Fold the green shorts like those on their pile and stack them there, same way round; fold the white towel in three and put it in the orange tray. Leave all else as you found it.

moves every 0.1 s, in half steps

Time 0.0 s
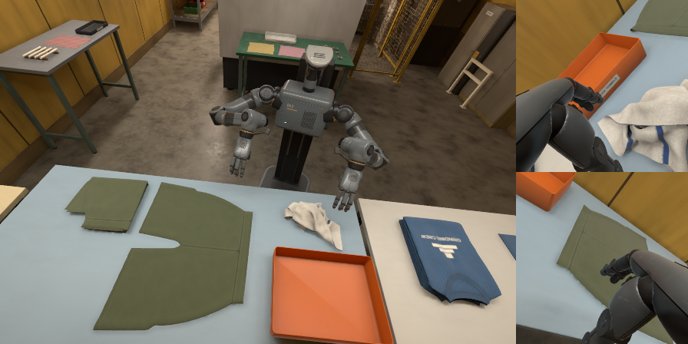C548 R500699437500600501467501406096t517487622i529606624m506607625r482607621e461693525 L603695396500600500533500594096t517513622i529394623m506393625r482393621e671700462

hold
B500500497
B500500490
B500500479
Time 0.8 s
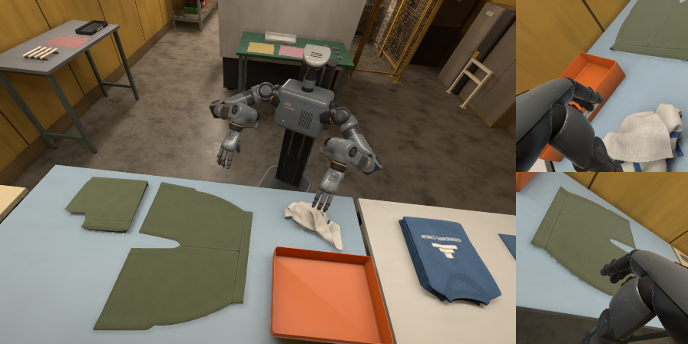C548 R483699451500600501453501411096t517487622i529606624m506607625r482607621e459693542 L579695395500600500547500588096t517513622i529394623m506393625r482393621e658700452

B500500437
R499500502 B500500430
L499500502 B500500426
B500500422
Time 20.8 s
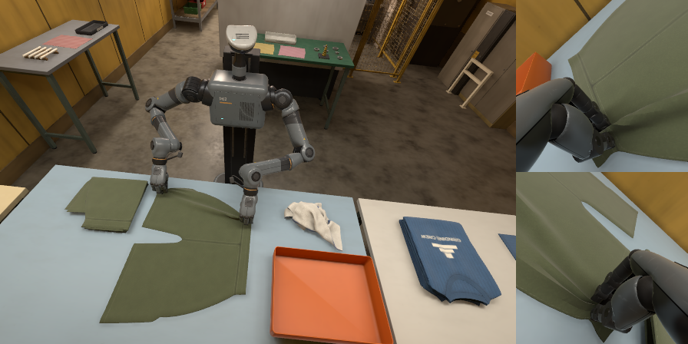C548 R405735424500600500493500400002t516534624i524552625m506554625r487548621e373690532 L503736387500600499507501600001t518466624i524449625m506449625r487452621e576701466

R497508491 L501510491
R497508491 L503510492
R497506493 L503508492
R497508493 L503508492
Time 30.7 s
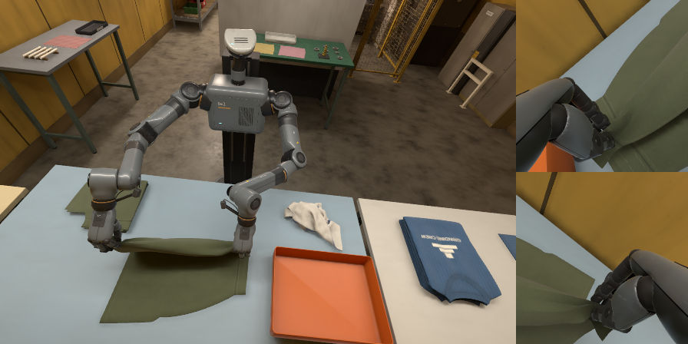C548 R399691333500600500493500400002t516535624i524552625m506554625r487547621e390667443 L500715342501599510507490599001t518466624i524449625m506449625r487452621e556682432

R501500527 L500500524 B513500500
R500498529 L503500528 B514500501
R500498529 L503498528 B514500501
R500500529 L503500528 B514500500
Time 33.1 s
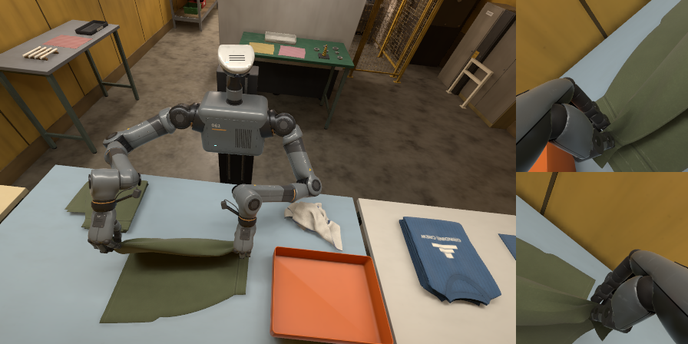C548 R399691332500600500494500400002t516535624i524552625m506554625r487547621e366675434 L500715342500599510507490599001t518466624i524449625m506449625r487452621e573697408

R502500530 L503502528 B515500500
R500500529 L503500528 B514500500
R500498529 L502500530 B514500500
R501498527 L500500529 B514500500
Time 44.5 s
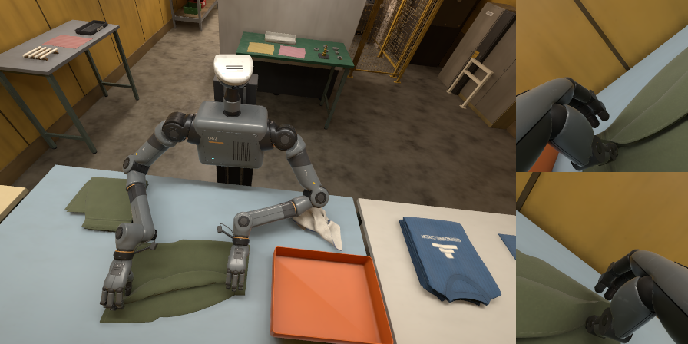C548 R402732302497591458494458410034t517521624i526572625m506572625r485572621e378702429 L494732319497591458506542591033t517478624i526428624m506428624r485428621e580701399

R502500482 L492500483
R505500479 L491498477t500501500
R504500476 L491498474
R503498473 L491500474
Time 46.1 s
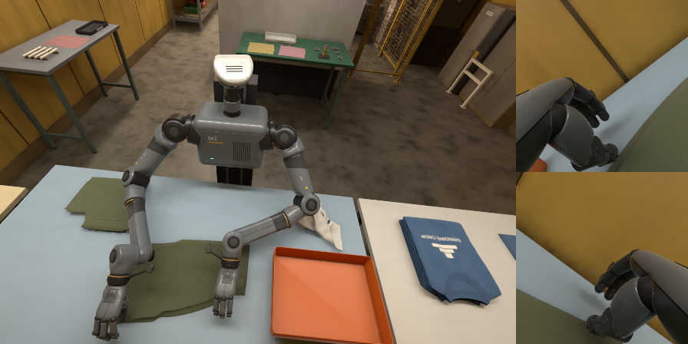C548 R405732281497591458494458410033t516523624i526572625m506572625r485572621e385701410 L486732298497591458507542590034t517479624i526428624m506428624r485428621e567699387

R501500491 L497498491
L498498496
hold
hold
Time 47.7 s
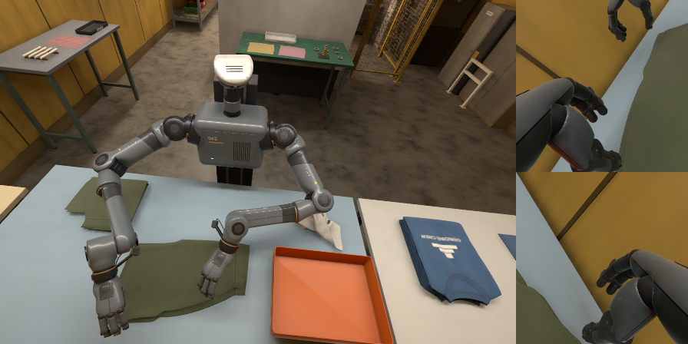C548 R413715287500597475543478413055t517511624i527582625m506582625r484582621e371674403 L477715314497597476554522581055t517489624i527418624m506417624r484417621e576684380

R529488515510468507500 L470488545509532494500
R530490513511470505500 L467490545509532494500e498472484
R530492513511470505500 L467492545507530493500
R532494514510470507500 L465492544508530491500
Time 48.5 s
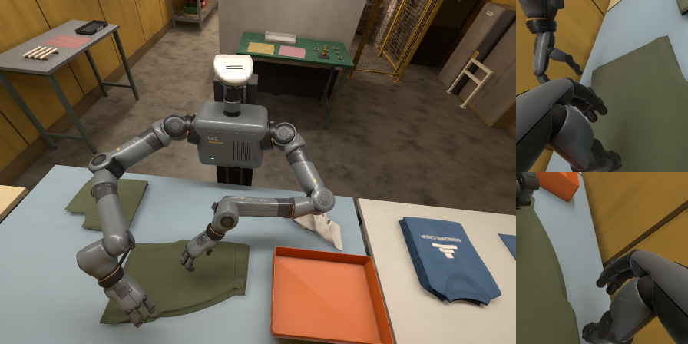C548 R426712294500599489580493441055t517511624i527582625m506582625r484582621e375667394 L463713334499599489587506548055t517489624i527418624m506417624r484417621e572674373

R529504515507470504500 L468502536508530496500
R528506512506468502500 L467506538507532497500
R528512512506468502500 L468512536506532499500
R530518513506468502500 L467518535506532499500
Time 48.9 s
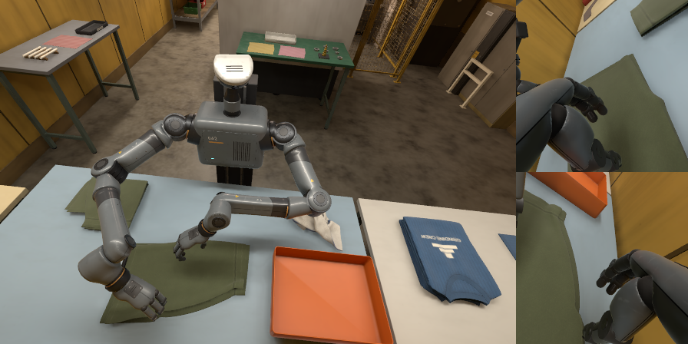C548 R433714297500600493592497461055t517511624i527582625m506582625r484582621e379668389 L456714342499600494596502527055t517489624i527418624m506417624r484417621e567673370

R529524515506468502500 L467524535506532499500
R530526513506470502500e526502476 L468526534506532499500
R527524511506472502500 L471524529506528499500e472494488
R522522510504476501500 L473522525503524499500e472498491
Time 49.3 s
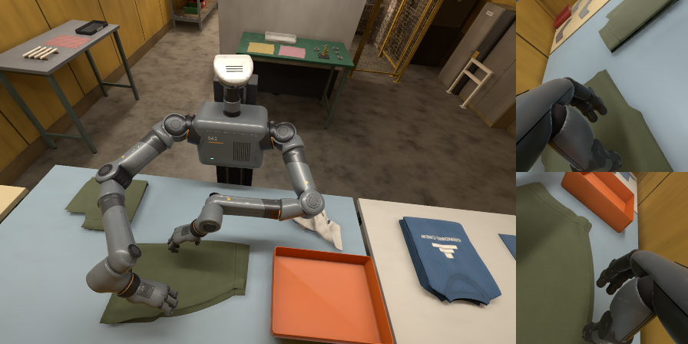C548 R439719300500600498599500484055t517511624i527582625m506582625r484582621e385669384 L448719350500600498600500503055t517489624i527418624m506417624r484417621e560672367

R517518507503482499500 L481518518503518499500
R513514506503488499500 L486512514503514499500
R507506504502494501500 L493504507
L499502502
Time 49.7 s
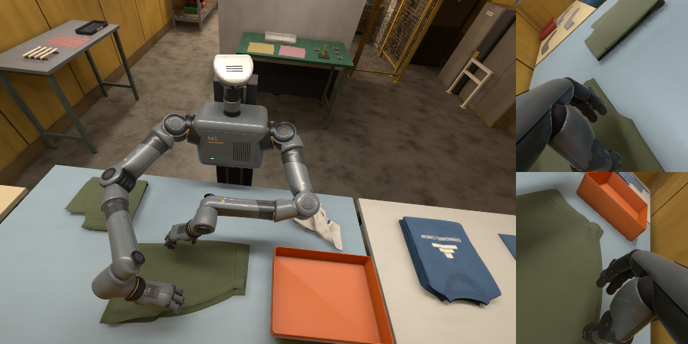C548 R442722301500600500600500494055t517511624i527582625m506582625r484582621e388670382 L445722353500600500600500493055t517489624i527418624m506417624r484417621e557673367

hold
hold
R500504500 L500504500
R500512500 L500512500
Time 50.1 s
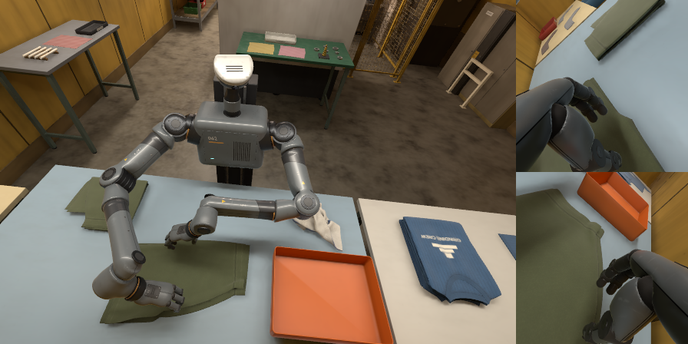C548 R442722301500600500600500494055t517511624i527582625m506582625r484582621e388670382 L445723353500600500600500493055t517489624i527418624m506417624r484417621e557673367

R499520502 L500520500
R499526502 L500524500
R501528503 L500526500
R501526503 L500526500
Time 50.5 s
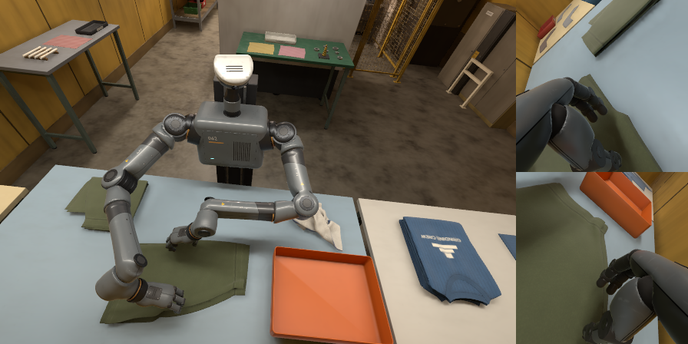C548 R441728301500600500600500494055t517511624i527582625m506582625r484582621e389673382 L445728353500600500600500493055t517489624i527418624m506417624r484417621e556675367

R501520503 L500520500
R501514503 L500514500
hold
R500502500 L500502500
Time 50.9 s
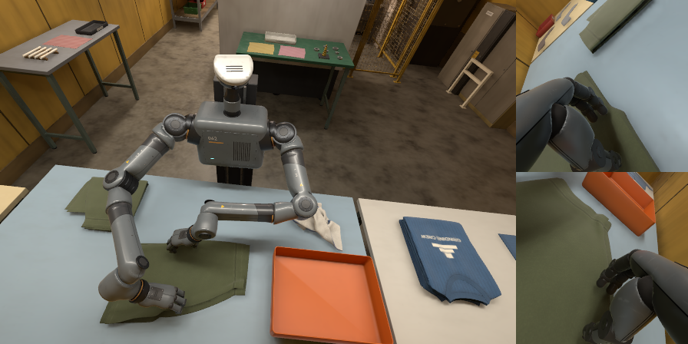C548 R442731302500600500600500494055t517511624i527582625m506582625r484582621e389674383 L445731352500600500600500493055t517489624i527418624m506417624r484417621e556677368

hold
hold
R500500500
R500504500 L500504500
R500508500 L500508500
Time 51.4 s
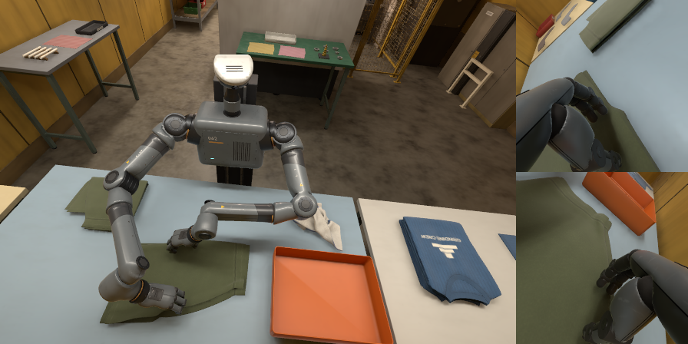C548 R442732302500600500600500494055t517511624i527582625m506582625r484582621e389674383 L445732352500600500600500493055t517489624i527418624m506417624r484417621e556677368

R500508500 L500510500
R500508500 L500508500
R499510502 L500508500
R499510502 L500510500
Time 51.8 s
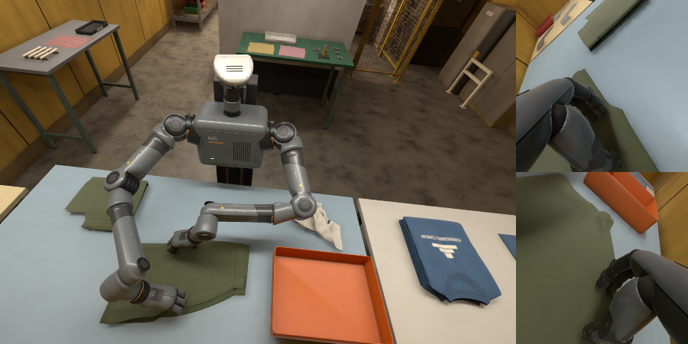C548 R441734302500600500600500494055t517511624i527582625m506582625r484582621e390675383 L445734352500600500600500493055t517489624i527418624m506417624r484417621e556678368

R500508500 L502510501
R503508499 L502508501
R503508499 L500508500
R502508501 L500510500
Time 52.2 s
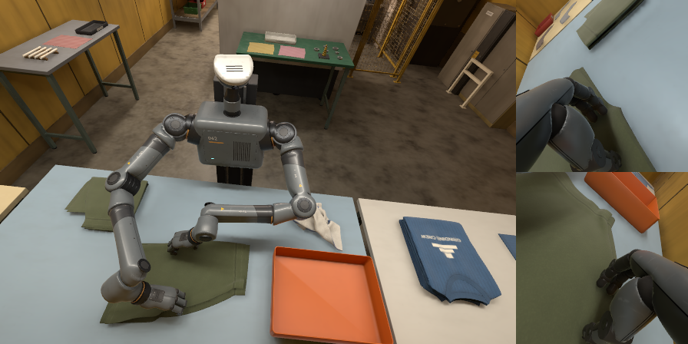C548 R442735302500600500600500493055t517511624i527582625m506582625r484582621e390676383 L445735352500600500600500493055t517489624i527418624m506417624r484417621e556679369

R500500500 L500500500
Ri500501500m500501500
hold
hold
Li500500501
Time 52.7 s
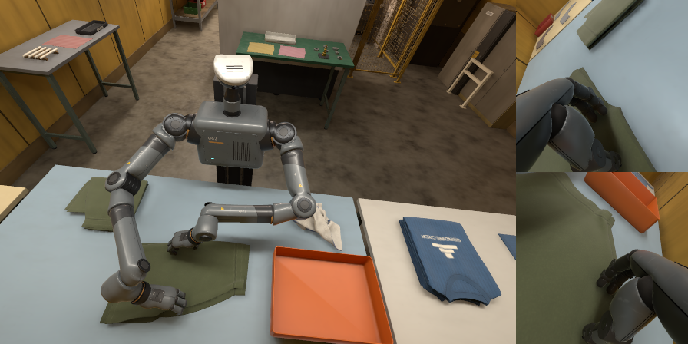C548 R442735302500600500600500493055t517511624i527582625m506583624r484582621e390676383 L445735353500600500600500493055t517489624i527418625m506417624r484417621e556679369

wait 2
R500502500 L500502500
R500504500 L500504500
R500506500 L500506500
R500506500m500501500 L500506500t500499500
R500506500 L500508500i500499499
R500508500i500501501 Lm500501501
L500508500501500498500
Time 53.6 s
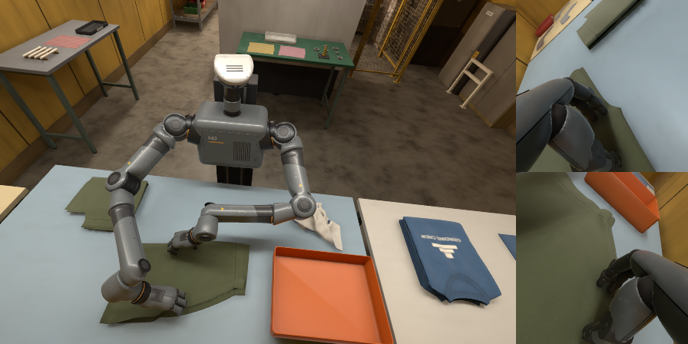C548 R442735302500600500600500493055t517511624i527582625m506583624r484582621e390676383 L445735353499600499600501493055t517489623i527418624m506418625r484417621e556679369

R500508500 Li500499500
R500510500
Rt500501500i500502500m500501501 Lt501499500
hold
Lm500499500
Ri500502499
Rt500506500i500496500m500495500r500495500 Lt500494500i500505500m500505500r500505500
Rt500505500i500495500
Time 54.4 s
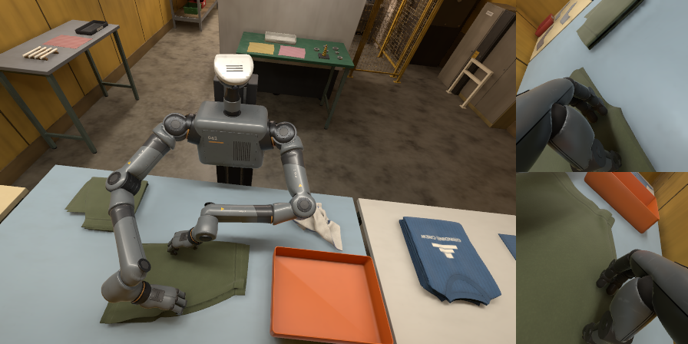C548 R442735302500600499600500493052t517512624i527580625m506581625r484580621e390676383 L445735353499600500600501493052t517488624i527420624m506420624r484420621e556679369

Rt500505500m500495500r500495500 Li499505500r500505499
Rt500505500i500495500m500495500r500495500 L501508498t500495500i500505500m500505500r500506499
Ri499495500m500495500r500495500 Lm500505500
Rt500505500i499495500m500495500r500495500 Lt500495500i500504500m500505500r500505500
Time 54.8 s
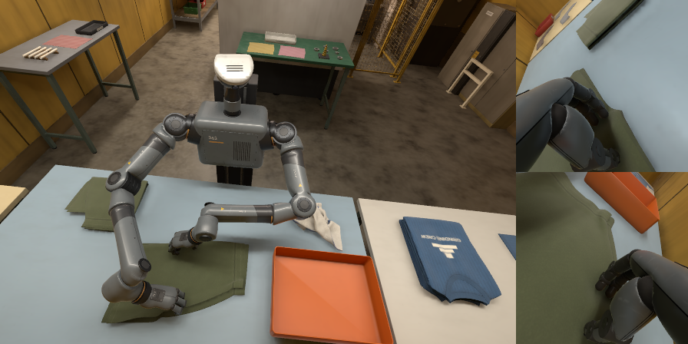C548 R442735302500600499600500494045t516514624i526575625m506575625r485574621e390676383 L445735353499600500600500493044t516485624i526424624m506424624r485426621e556679369

Ri499494500m500495500r500495500 Li500504500m500505500r500504500
Rt500505500i499494500m500494500r500495500 L501510498t501495500i500504500m500505500r500504500
Rt501505500i499494500m500494500r500495500 Lt501495500i500504500m500505500r500504500
Rt501506500i499493500m500494500r500494500 Lt501494500i500504500m500505500r500504500
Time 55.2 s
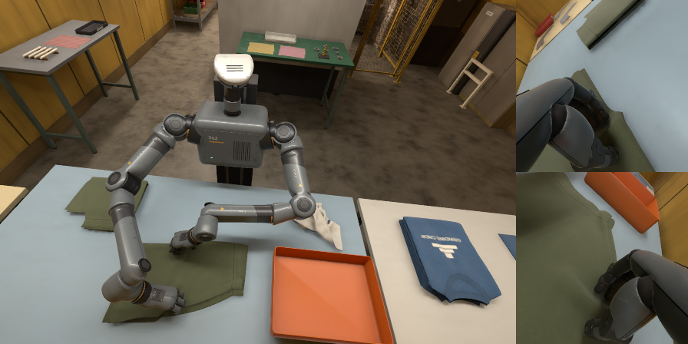C548 R442735302500600499600500494036t516517624i526570625m506569625r486567621e390676383 L445735353500600500600500493037t516482624i526429624m506429624r486432621e555679369

Rt500506500i499493500m500494500r500495500 Li500504500m500505500r500504500
Rt500506500i499493500m500494500r500494500 L501508498t500494500i500504500m500505500r500504500
Rt500507499i499492499m500494499r500494500 Lt500494500i500504500m500505500r500504500
Rt500507499i499492499m500494499r501494500 Lt500493499i500504500m500505500r500504500
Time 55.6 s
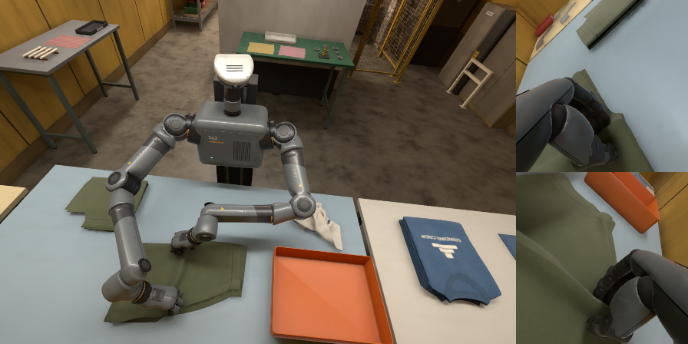C548 R442735302500600500600500494024t516522624i525562625m506562624r486560621e390676383 L445735353500600500600500493028t516478624i525433624m506434625r486437621e555679369

Rt500507500i499493500m500495500r501494500 Lt501493499i500504500m500505500r500504500
R497508498i499494499m500496500r501494500 Lt501493500i500504500m500505500r500504500
Rt501507500i499492499m500495500r501494500 Li500504500m500505500r500504500
R498510499t501509499i499492499m500495500r501494499 Lt501494500i500504500m500505500r500504500
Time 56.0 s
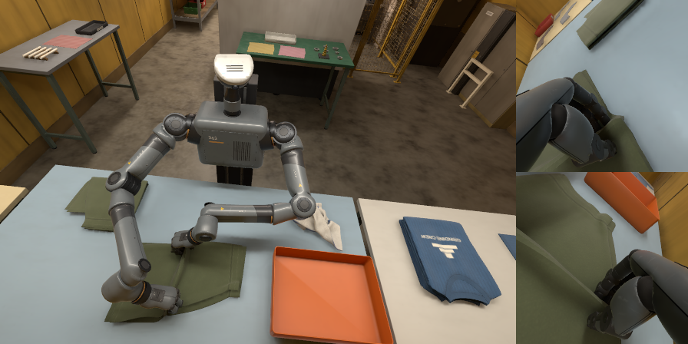C548 R442735302500600500600500494014t516526624i524556625m506557625r487552621e390676382 L445735352500600500600500493019t516474624i525438625m506439625r486442621e555679369

Rt500504499m500495500r501494499 Lt500492499i500504500m500505500r500504500
Ri500498499m500495500 Lt500492499i500505500m500506500r500504500
Rm500494499r500498500 Lt501497499i500505500m500506499r500504500
Rm500494499 Li499506500m500501500r500505500
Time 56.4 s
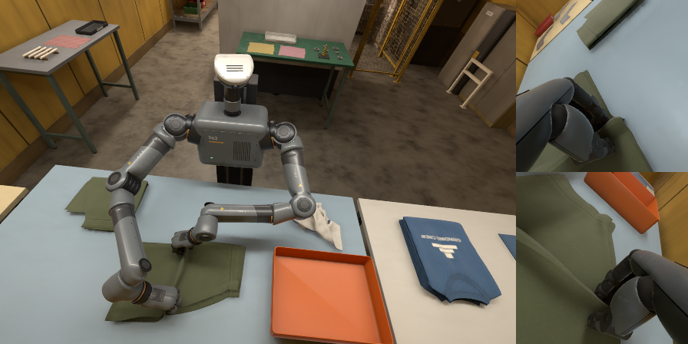C548 R442735302500600499600500494012t516526624i524555625m506552625r487548621e390676382 L445735352500600499600500493013t516472624i524442625m506443625r487446621e555679369

Rt501505499i500498499m500499499 Li499506499m500499499r500505500
Rt502520495i499490496m500496497 Li499507500r500505500
Rt504534488i499482492m500492495 Li499507499r500504500
R496510499t505541481i498477489m500488494 Lt501490498i500506497m500503499r500501499
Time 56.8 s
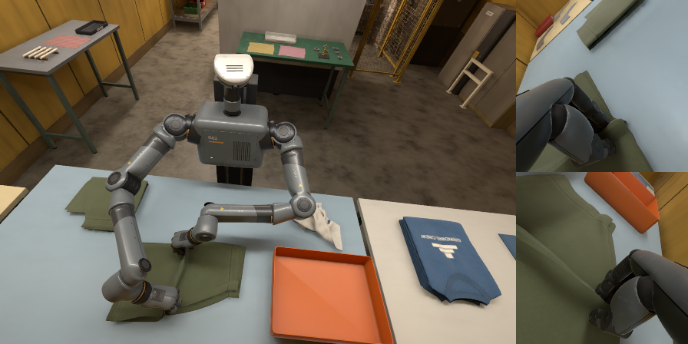C548 R442735302500600499600500494005t516531623i524552624m506552624r487548621e390676382 L445735352500600500600500493012t516473624i524448626m506442624r487450622e555679369

L503510499t503474492i499513493m500508497r500501499
Rt506538482i498477489 Lt505461484i498520489m500511496
Rm500487494 Lt506461481i498522488m500510495
Rt506539481i498476488m500486493 Lt506464482m500510495r501506497
Ri498476488 Lt506464482i498524488
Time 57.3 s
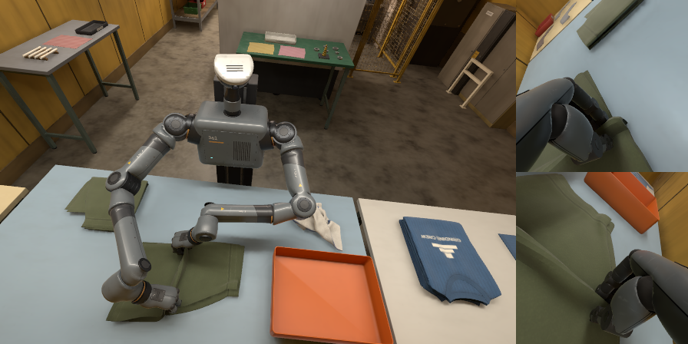C548 R442735302500600499600500494004t516532623i524552625m506552625r487548621e390676383 L445735352500600499600500493004t516466622i524445625m506445624r487449621e556679369

R496510499i498475488m500486493 Lt506464482i498525488m500511495
Rt506540481
Rm500485493 Lt506463482
Ri498475487 Li498526488m500512495
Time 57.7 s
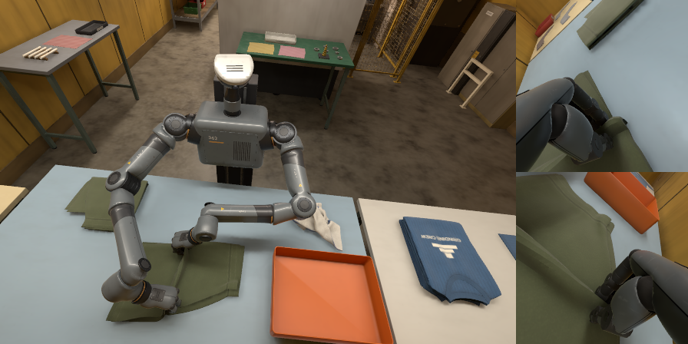C548 R442735302500600500600500494003t516531623i524551625m506551625r487548621e390676383 L445735352499600499600501493004t516466623i524445625m506445624r487449621e556679369

R497510498t506541480m500485492
Rm500485492
Rt507542480 Lt506461481i498527487m500512494
hold
R496510499
Lm500513494
hold
L502510501i498527487
hold
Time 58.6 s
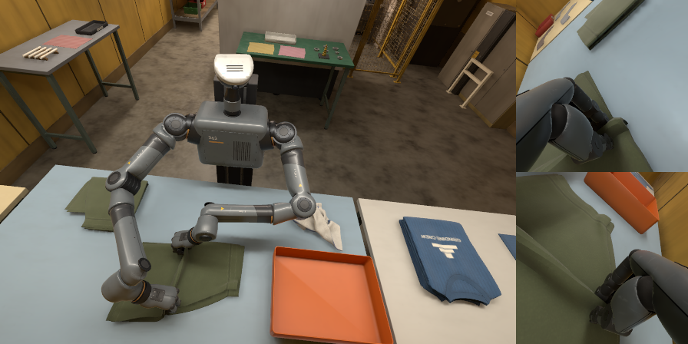C548 R442735302500600499600500494003t516531624i524551625m506551626r487548621e390676383 L445735352499600499600501493004t516467623i524447626m506447624r487449621e556679369

Lt507460480
hold
hold
L502508501
hold
R498508499 L503510499
hold
R497510498
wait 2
R497502501 L502502501
R497494501 L502494501
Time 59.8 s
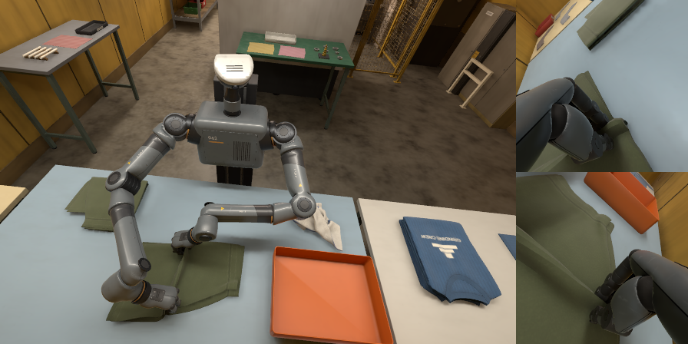C548 R442735302500600500600500494003t516531624i524551625m506551626r487548621e390676383 L445735352500600500600500493004t516467623i524447626m506447625r487450621e556679369

R496482502 L501482498
R498468503 L501468498
R499458504 L500458500
R501454503502502501500 L499454502501500498500
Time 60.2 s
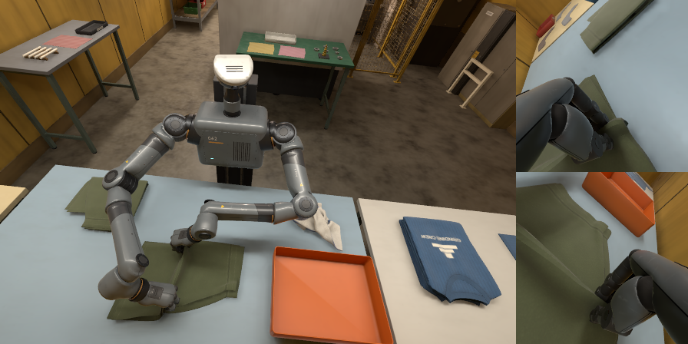C548 R442729303500600500600500493003t516532624i524551625m506551626r487548621e388674383 L445729352500600500600500493004t516467623i524447626m506447625r487450621e556676368

R500452500 L500450500
R500452500500500500500 L500452500
R500452500 L500452500
R502452501i498475487 L501452503
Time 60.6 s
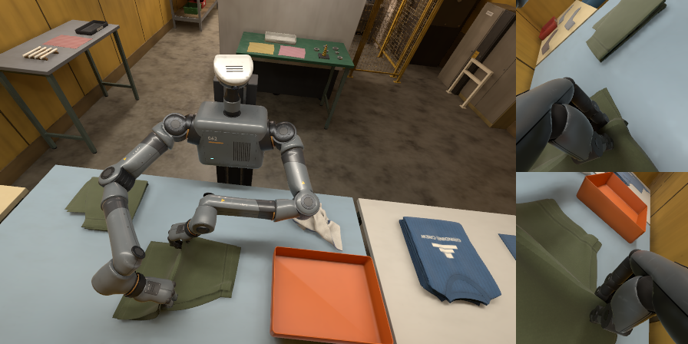C548 R442718302500600500600500493003t516532624i524551625m506551626r487548621e386670383 L445718352501600501600499493004t516467623i524447626m506447625r487450621e556672366

R499452502 L502452501
R500452500 L500452500
R500454500e496476495 L499452502
R502452501t507542479e496474495 L499452502t507459480
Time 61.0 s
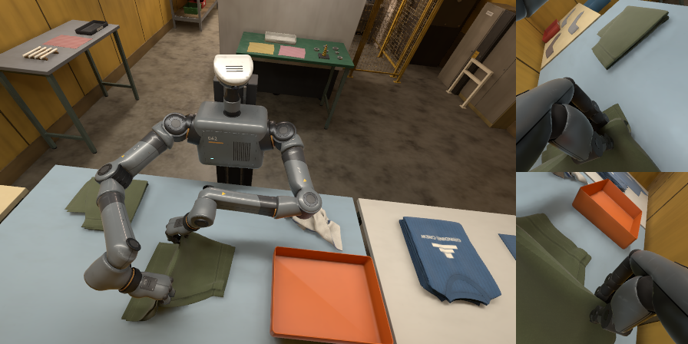C548 R442708302500600500600500493003t516532624i524550625m506551626r487548621e385666382 L445708352501600501600499493004t516467623i524447626m506447625r487450621e556667365

R499452502 L500452500
R500452500 L499452502
R500454500 L501452503i498528486m500513493
R502452501 L502452501
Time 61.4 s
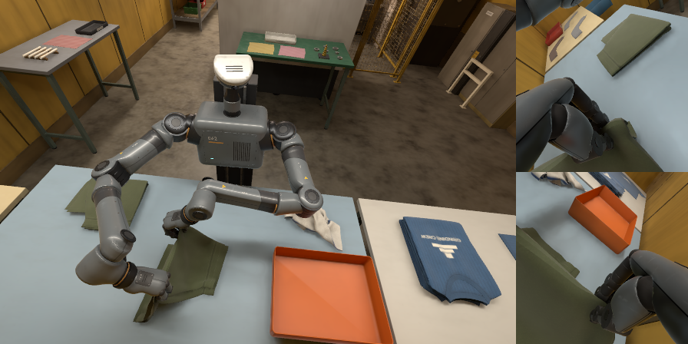C548 R441697302500600500600500493003t516532624i524550625m506551626r487548621e385661382 L445698352501600501600499493004t516467624i524447626m506447625r487450621e556663363

R502452501 L500450500
R500450500 L499452502e494470494
R499452502 L501452503
R500452500 L502452501
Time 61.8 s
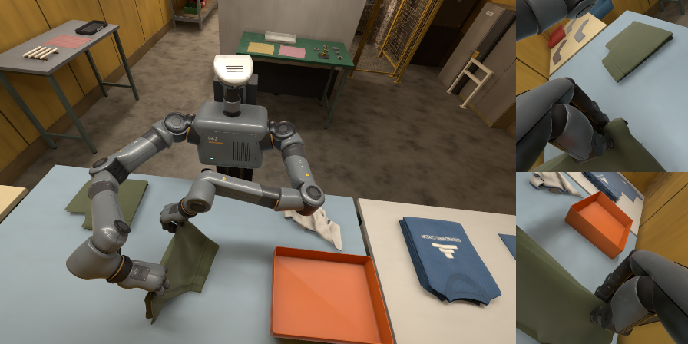C548 R442687303500600500600500493003t516532624i524550625m506551626r487548621e385657380 L445687352501600501600499493004t516467624i524447626m506447625r487450621e555657362

R500452500 L500450500
R502452501 L500452500
R501452503 L499450502
R499452502e503472495 L501452503
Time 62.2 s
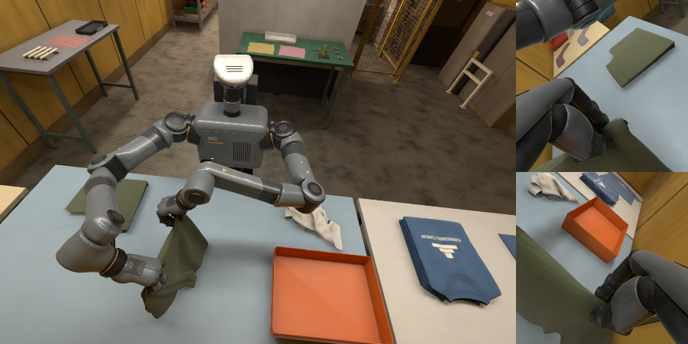C548 R442677303500600500600500493003t516532624i524550625m506551626r487548621e386653379 L445677352501600501600499493004t516467624i524447626m506447625r487450621e554652362

R500456500 L501456503
R502460501 L502462501
R502472501 L500470500
R500480500 L500480500
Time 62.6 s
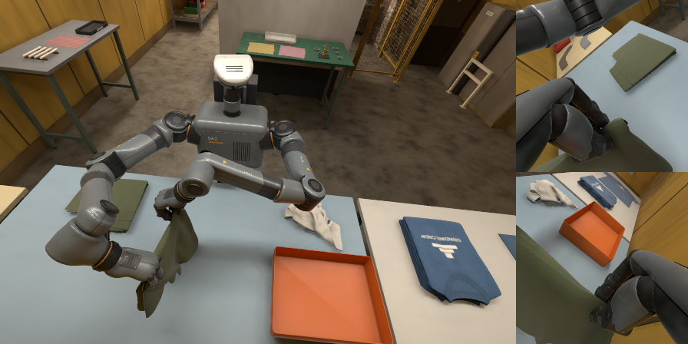C548 R442669303500600500600500493003t516532624i524550625m506551626r487548621e387649378 L445669352501600501600499493004t516467624i524447626m506447625r487450621e552648361

hold
R500496500
L501498503
hold
